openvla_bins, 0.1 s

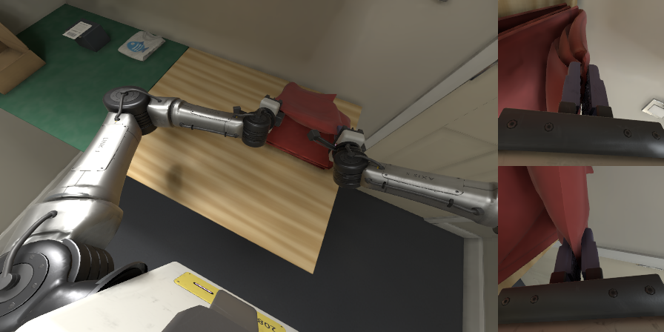R 297 -108 528, 29 -67 69, 11 -69 -72, 6. L 90 -206 566, 42 -62 66, 18 -66 -73, 7. Base. Head 25 69. Camera 583, 0 -36 -93

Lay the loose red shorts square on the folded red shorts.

125 134 131 128 128 128 12 126 135 130 128 128 128 14 128 128 128 128 128
